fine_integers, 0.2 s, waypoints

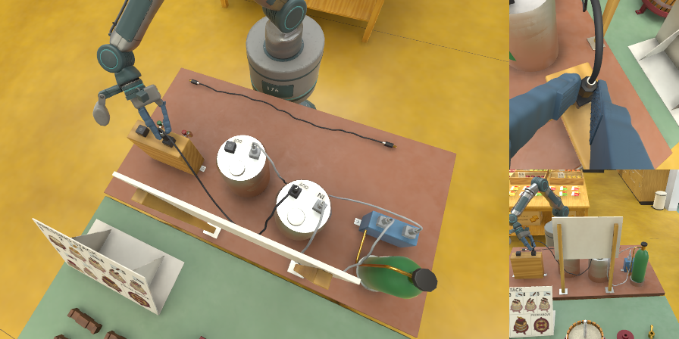R 596 -301 254, 56 43 -71, 64 -77 4, 18. Base. Camera 889 150 980, -31 -16 -94, -23 97 -9
59620,-30055,25414,-25417,-9400,-10682,1772,0,0,0

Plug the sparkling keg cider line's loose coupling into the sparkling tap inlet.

59536,-29956,24002,-25438,-9412,-10594,7,0,-3,0
